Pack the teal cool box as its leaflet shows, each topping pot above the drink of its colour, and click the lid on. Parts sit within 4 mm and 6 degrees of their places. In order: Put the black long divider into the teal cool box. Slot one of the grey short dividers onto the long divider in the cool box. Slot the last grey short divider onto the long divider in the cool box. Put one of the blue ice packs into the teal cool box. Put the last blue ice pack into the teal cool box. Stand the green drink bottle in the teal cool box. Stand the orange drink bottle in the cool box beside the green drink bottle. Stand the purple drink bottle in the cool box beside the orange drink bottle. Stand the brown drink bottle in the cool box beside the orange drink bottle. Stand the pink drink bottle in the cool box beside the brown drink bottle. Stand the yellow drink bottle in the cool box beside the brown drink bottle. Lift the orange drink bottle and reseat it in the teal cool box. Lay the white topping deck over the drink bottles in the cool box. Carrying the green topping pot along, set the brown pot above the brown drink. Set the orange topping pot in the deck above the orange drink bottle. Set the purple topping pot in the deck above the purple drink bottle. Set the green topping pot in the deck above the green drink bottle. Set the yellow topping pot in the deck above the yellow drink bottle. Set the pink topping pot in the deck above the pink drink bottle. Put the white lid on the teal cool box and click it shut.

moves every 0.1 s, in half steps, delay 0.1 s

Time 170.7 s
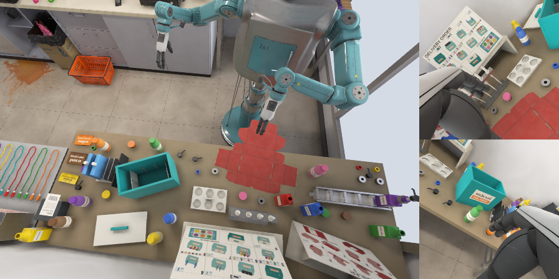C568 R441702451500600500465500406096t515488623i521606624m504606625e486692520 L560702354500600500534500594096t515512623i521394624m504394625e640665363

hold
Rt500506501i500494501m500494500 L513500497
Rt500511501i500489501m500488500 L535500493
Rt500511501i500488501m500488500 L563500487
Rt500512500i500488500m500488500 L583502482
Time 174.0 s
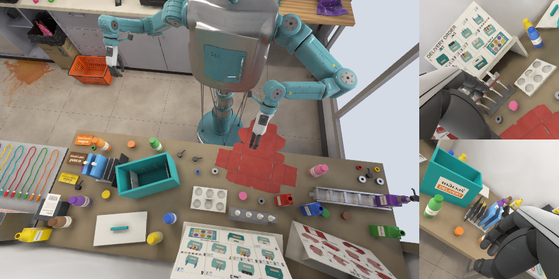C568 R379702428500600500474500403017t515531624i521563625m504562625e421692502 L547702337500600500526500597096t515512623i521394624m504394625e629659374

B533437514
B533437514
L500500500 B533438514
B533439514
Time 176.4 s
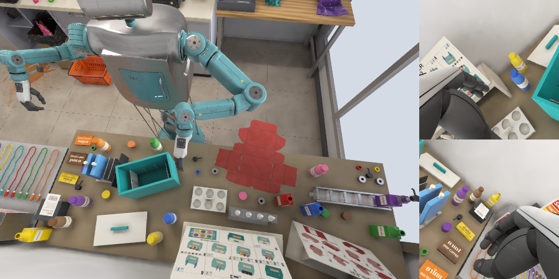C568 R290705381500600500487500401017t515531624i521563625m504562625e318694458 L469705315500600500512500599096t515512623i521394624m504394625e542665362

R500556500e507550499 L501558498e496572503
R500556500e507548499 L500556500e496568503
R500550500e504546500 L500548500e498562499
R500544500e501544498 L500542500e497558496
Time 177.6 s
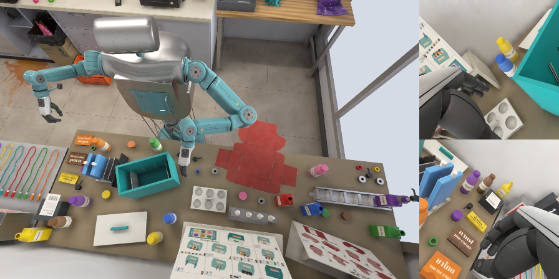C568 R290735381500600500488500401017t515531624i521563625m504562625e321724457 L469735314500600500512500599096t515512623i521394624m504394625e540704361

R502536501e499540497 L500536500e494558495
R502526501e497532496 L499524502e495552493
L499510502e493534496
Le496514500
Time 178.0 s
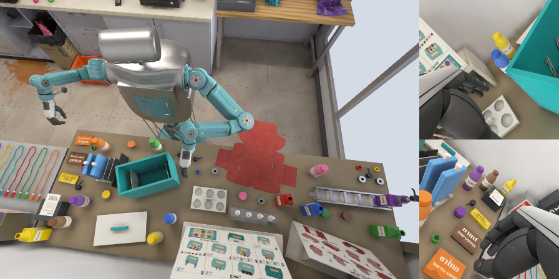C568 R290743381500600500488500401017t515531624i521563625m504562625e321732457 L469743314500600500512500599096t515512623i521394624m504394625e539716360

R499500502
hold
hold
hold
R517502484500492500500
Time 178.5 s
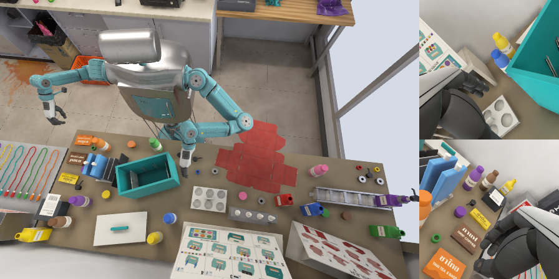C568 R290743381500600500488500401017t515531624i521563625m504562625e321733457 L469743314500600500512500599096t515512623i521394624m504394625e539718360

R537504467498480499500
R557506450496470500500
R570506441496464500500
R574506437496462500500
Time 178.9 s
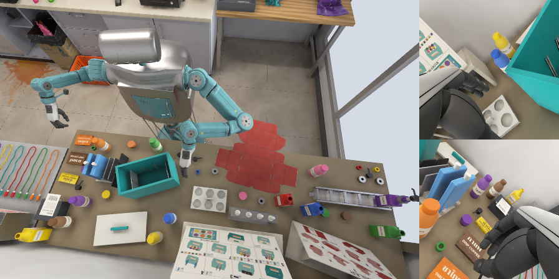C568 R297744375500600499500499400017t515531624i521563625m504562625e319733455 L469743314500600500512500599096t515512623i521394624m504394625e539718360

R575506435496462500500
R575508435495460497500
R576508433495460497500
R576506433495462497500
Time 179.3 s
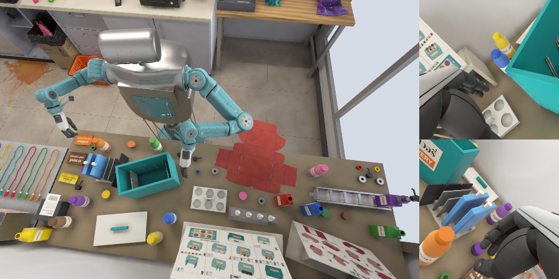C568 R311745363501600497524497403017t515531624i521563625m504562625e313731447 L469743314500600500512500599096t515512623i521394624m504394625e539718360

R575506435495462497500
R575506435495460497500
R575506432495460497500
R575506432496460496500e472478414
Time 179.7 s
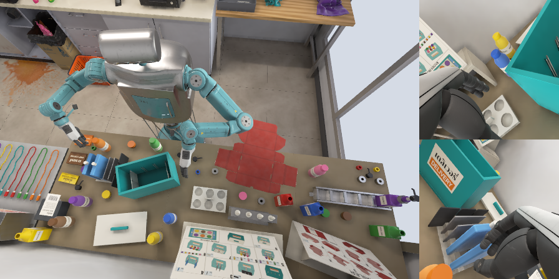C568 R329746348504600494553493416017t515531624i521563625m504562625e305727435 L469743314500600500512500599096t515512623i521394624m504394625e539718360

R575506432496462496500e485492405
R575506432496462496500e505510397
R575508432496462496500e523526393
R574510434496460496500e538532394
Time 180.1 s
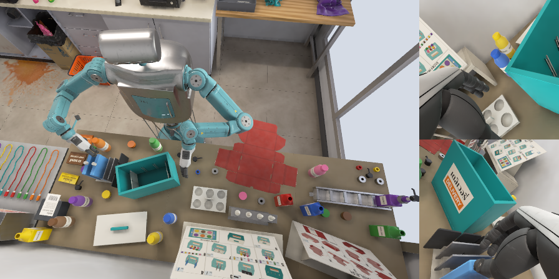C568 R344748334508600494574490434017t515531624i521563625m504562625e301725415 L469743315500600500512500599096t515512623i521394624m504394625e539718360

R569516439497460496500e547530403
R557528450497460496500e547526421
R544546462497462496500
R529562474498462495500
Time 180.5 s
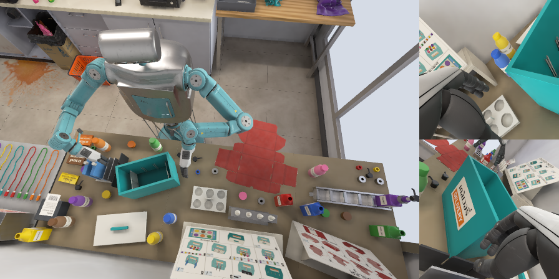C568 R358751321512599495590487458017t515531624i521563625m504562625e310731395 L469743314500600500512500599096t515512623i521394624m504394625e539718360

R516570481498464495500
R509564491497472496500
R504548496498480499500
R500526500498488499500
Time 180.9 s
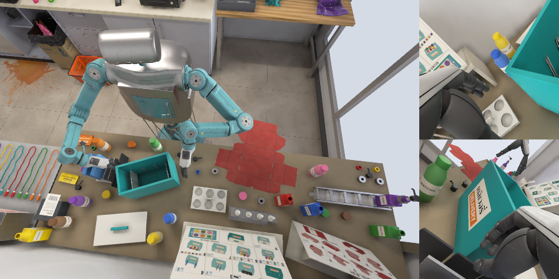C568 R363763317516599497597484480017t515531624i521563625m504562625e317735387 L469743314500600500512500599096t515512623i521394624m504394625e539718360

hold
hold
Rm500500501
hold
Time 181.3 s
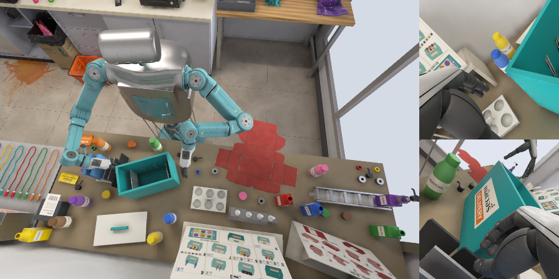C568 R363768317517598498598482487017t515531624i521563625m504562625e318735386 L469743314500600500512500599096t515512623i521394624m504394625e539718360

R500506500501500498500
R502518501499500493500
R504526502499500493500
R502528501
R502520501
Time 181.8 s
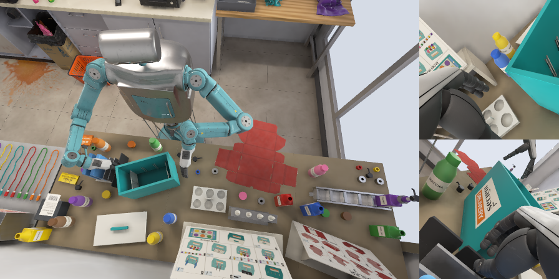C568 R363771317521598497597479487017t515531624i521563625m504562626e319737387 L469743314500600500512500599096t515512623i521394624m504394625e539718360

R502510501m500501499
hold
hold
Rt500505500i500496500m500497501
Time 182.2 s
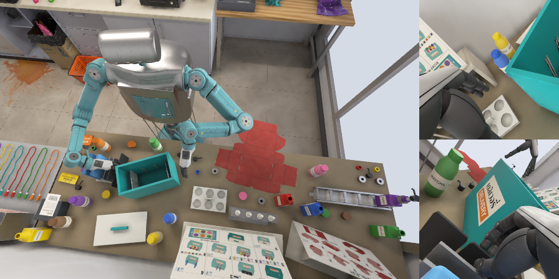C568 R364774317521598497597479487015t515532624i521563625m504561625e320738388 L469743314500600500512500599096t515512623i521394624m504394625e539718360

hold
Rt500505500i500496500m500496500
Rt500505500i500496500m500495500
Rt500504500i500496500m500495500
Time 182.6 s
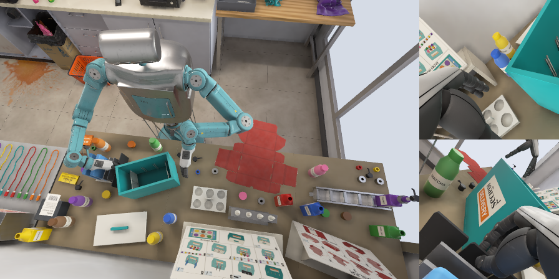C568 R364774318521598497597479487006t515537624i521558625m504557625e320738388 L469743314500600500512500599096t515512623i521394624m504394625e539718360

Rt500504500i500495500m500495500
Rt500499500i500495500m500500499
Rt500500499i500495500m500501499
Rt501515495i499493497m500495498
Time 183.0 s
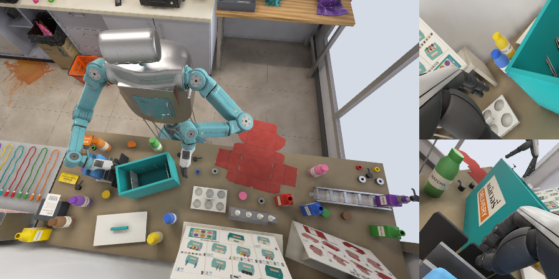C568 R364774318521598497597479487002t515537625i522554626m504555625e320738388 L469743314500600500512500599096t515512623i521394624m504394625e539718360

Rt503529488i498486493m501490496
Rt505537481i498480488m501487494
Ri498478488m501487493
R500490500501500503500m500486493
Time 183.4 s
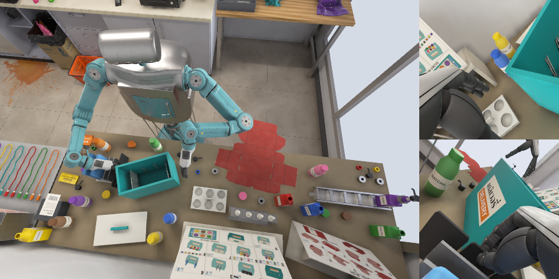C568 R364774318521598497597479487000t515541624i520554625m505554625e320738388 L469743314500600500512500599096t515512623i521394624m504394625e539718360

R500476500500500509500
R498458499501500516500
R498448499503500521500
R498436499504500522500
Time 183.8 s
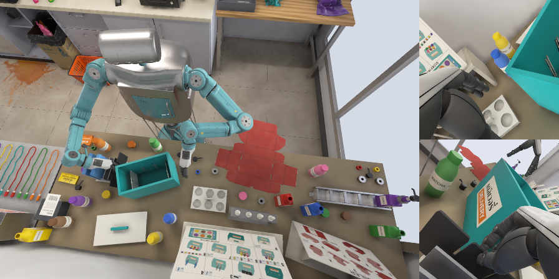C568 R363768318513599498598487487000t515541624i521553625m501553625e318736386 L469743314500600500512500599096t515512623i521394624m504394625e539718360

R500426500503500520500
R500412500503500513500
R500402500501500507500
R500392500
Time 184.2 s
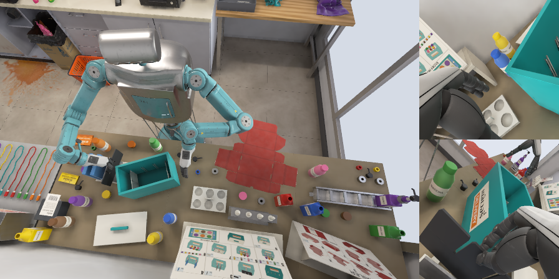C568 R363752318501600500599499487000t515541624i521553625m501552625e316729380 L469743314500600500512500599096t515512623i521394624m504394625e539718360

R503388499500502500500t504534482
R508386497501506498500e494444463
R515388496501510498500e491436464
R528404494500518500500e499446466
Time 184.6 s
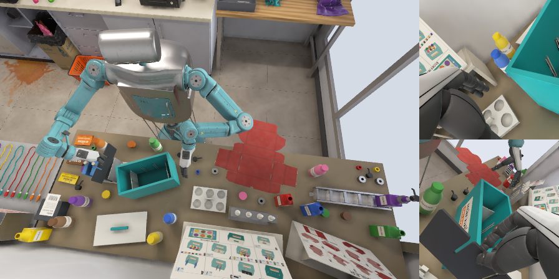C568 R363731317500600500599500485000t515540624i521553625m501552625e315719373 L469743314500600500512500599096t515512623i521394624m504394625e539718360

R545434491501528498500
R556462488499534497500
R558484487499538497500
R558494487499538497500 L500500500
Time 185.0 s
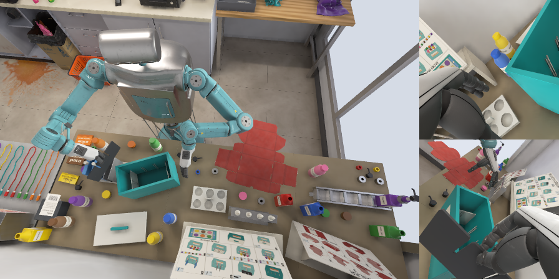C568 R371716315501600500595499468000t515540624i521553625m501552625e317711367 L469743314500600500512500599096t515512623i521394624m504394625e539718360

R558496487499538497500t503534482m504487493
R560496488499538497500
R560496488499540497500
R558496487497540496500
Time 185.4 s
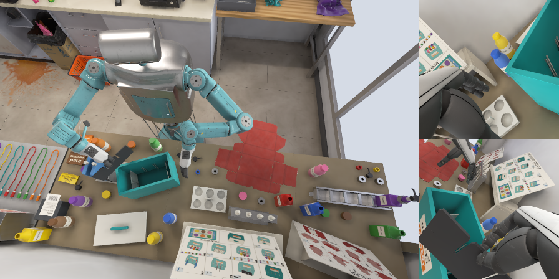C568 R384715313502600499582498443000t515540624i521553625m501552625e321712363 L469743314500600500512500599096t515512623i521394624m504394625e539718360

R558496487496538498500
R558496487498538499500
R560496488499538497500
R560498488499538497500
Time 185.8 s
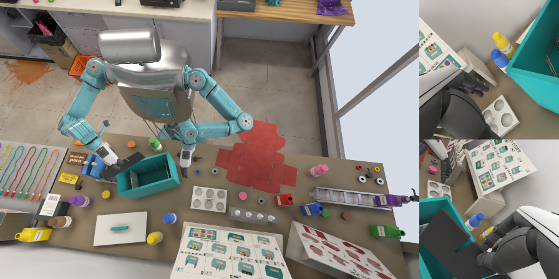C568 R398714309502600497560497420000t515540624i521553625m501552625e329711357 L469743314500600500512500599096t515512623i521394624m504394625e539718360

R558500487496538498500t502534482m504486492
R554522487498536499500
R547558490498532499500
R535590493498524499500
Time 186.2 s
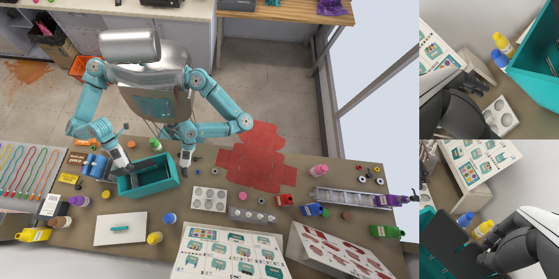C568 R409717306502600496537495407000t515540624i521553625m503552625e341710351 L469743314500600500512500599096t515512623i521394624m504394625e539718360

R520604497498514499500
R508594497
R503574499
R500546500500500500500
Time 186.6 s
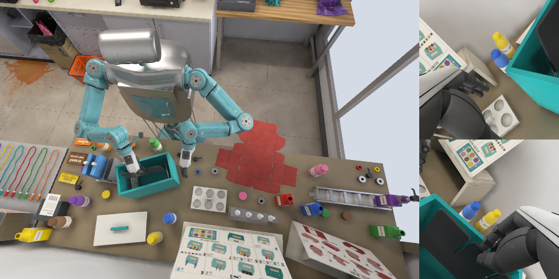C568 R413737306502600495528494404000t515540624i521553625m503552625e344721355 L469743314500600500512500599096t515512623i521394624m504394625e539718360

hold
hold
hold
hold
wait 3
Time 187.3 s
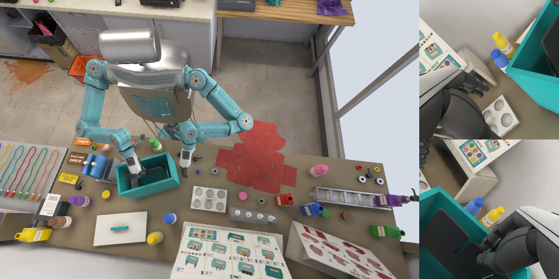C568 R413741306502600495528494404000t515540624i521553625m503552625e343724357 L469743314500600500512500599096t515512623i521394624m504394625e539718360

hold
R509506500495492509500
R515514501493484514500
R514518503496488512500
R505518503
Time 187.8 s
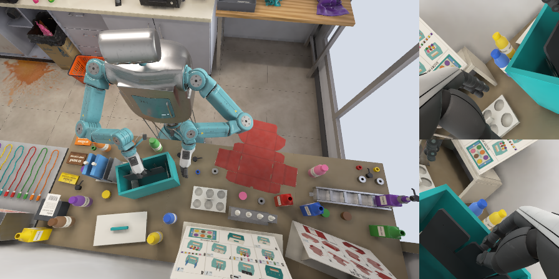C568 R415743306496600492535493407000t515540624i521553625m503552625e344723356 L469743314500600500512500599096t515512623i521394624m504394625e539718360

R504512502499500502500t501533482m502486491
R504506502500500500500
R498506499501500494500
R490510497503500490500m499487493
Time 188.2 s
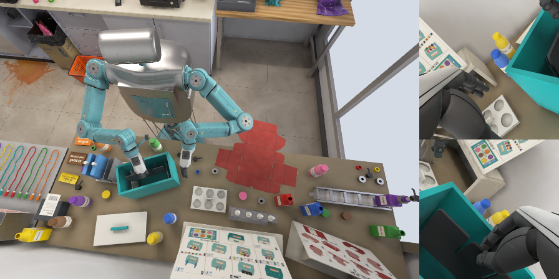C568 R416745306495600491536494407000t515540624i521553625m506553625e345724356 L469743314500600500512500599096t515512623i521394624m504394625e539718360

R490512497502500492500
R496514498
hold
Rt501533483m501486492
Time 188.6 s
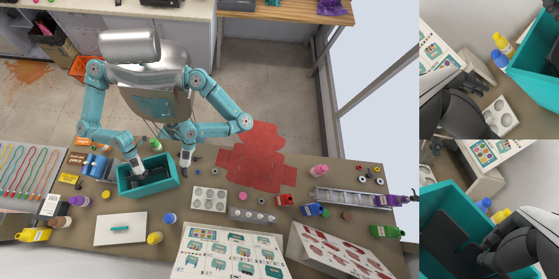C568 R415748306500600493535493407000t515541624i521553625m504553625e342726358 L469743314500600500512500599096t515512623i521394624m504394625e539718360

hold
hold
R500518500m498488493
R500540500
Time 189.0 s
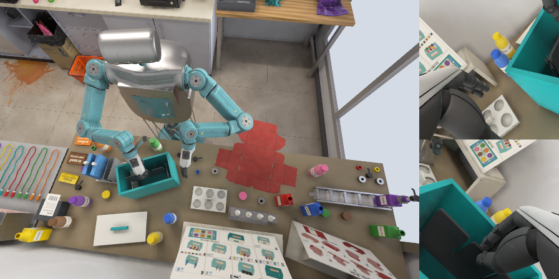C568 R415748305500600493535493407000t515540624i521553625m507553625e342726359 L469743314500600500512500599096t515512623i521394624m504394625e539718360

R498554499
R498558499i498479489m502485492
R499560502502498501500
R500558500e498514513
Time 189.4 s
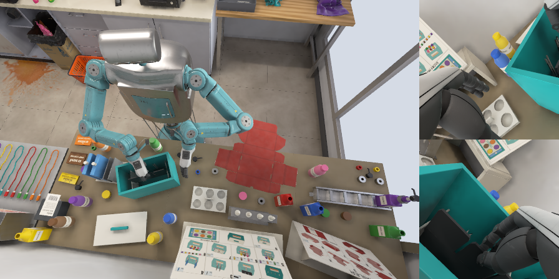C568 R415759305500600493535493407000t515540624i521553625m503552625e342731362 L469743314500600500512500599096t515512623i521394624m504394625e539718360

R500554500505500503500
R499546497508500502500
R501538498508500502500
R500528500 L500500500
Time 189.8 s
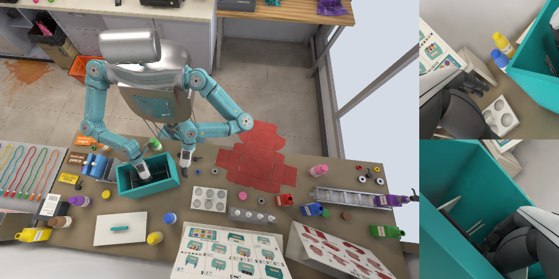C568 R414770305499600497536498407000t515540624i521553625m504552625e342733364 L469743314500600500512500599096t515512623i521394624m504394625e539718360

R500514500
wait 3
Rt500518493i499489495m501493496
Rt500501500i500499500m500499500
Rt500499500i500501500m500501500
Rt500499500i500502500m500502500
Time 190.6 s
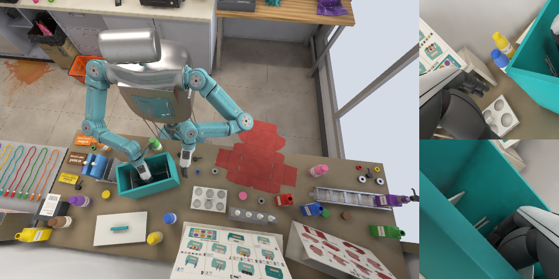C568 R415772305498600498536499407000t515539625i521554625m504553625e343734365 L469743314500600500512500599096t515512623i521394624m504394625e539718360

Rt500499500i500502500m500502500
Rt500498500i500503500m500503500
Rt500493499i500508500m500508500
Rt500494499i500507500
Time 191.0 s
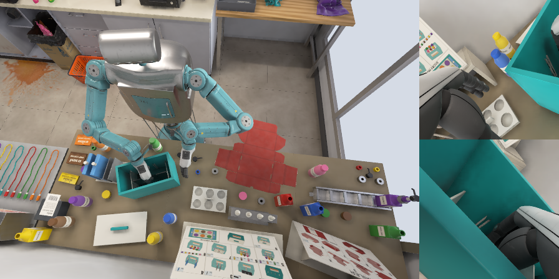C568 R414773305498600498536499407004t515537625i521556625m504555625e343734365 L469743314500600500512500599096t515512623i521394624m504394625e539718360

Ri500504500
hold
hold
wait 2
R500478500
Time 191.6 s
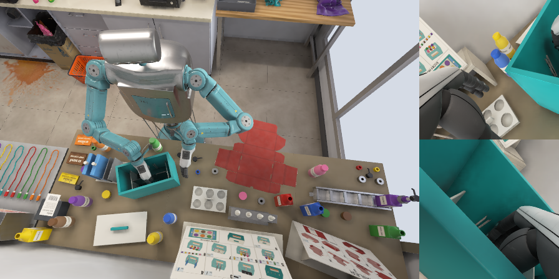C568 R414773305498600498536499407017t515531624i521562625m504562625e343734365 L469743314500600500512500599096t515512623i521394624m504394625e539718360

R500450500
R500424500
R500412500
R500402500
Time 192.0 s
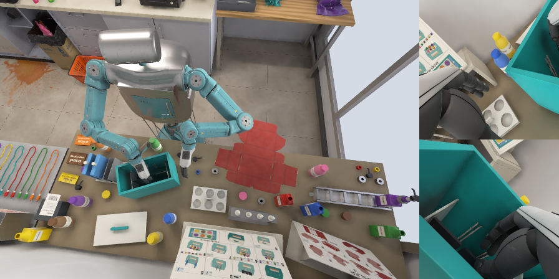C568 R414764305498600498536499407017t515531624i521562625m504562625e343731362 L469743314500600500512500599096t515512623i521394624m504394625e539718360

R500400500500498500500e504452466
R495402502500488500500
R483408503502478501500
R455436504502470501500
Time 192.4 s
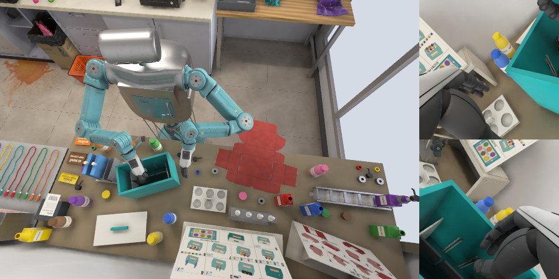C568 R414743306499600498539498408017t515531624i521562625m504562625e343722356 L469743314500600500512500599096t515512623i521394624m504394625e539718360

R428466506500464500500
R405492510501464498500
R394506511503464499500
R390514509502464501500
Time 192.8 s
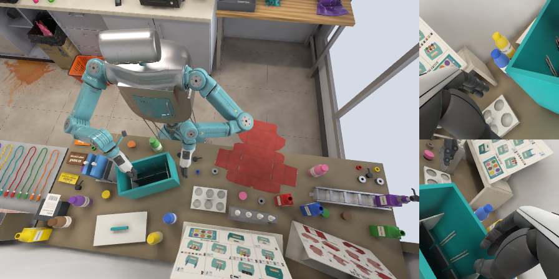C568 R401734307499600498560499420017t515531624i521562625m504562625e330718360 L469743314500600500512500599096t515512623i521394624m504394625e539718360

R390516509502466501500
R391514512502466501500
R391514512500464500500
R396522510502464501500
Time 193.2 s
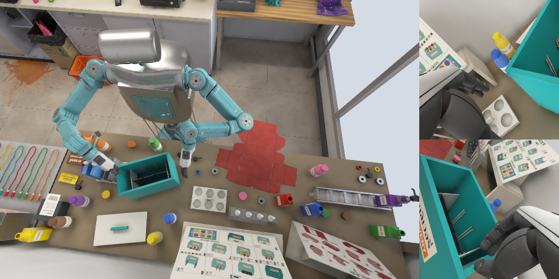C568 R378737309499600499578500437017t515531624i521562625m504562625e314716372 L469743314500600500512500599096t515512623i521394624m504394625e539718360

R409534508502464501500
R435558505502462501500
R460582504502462501500
R479596503502462501500
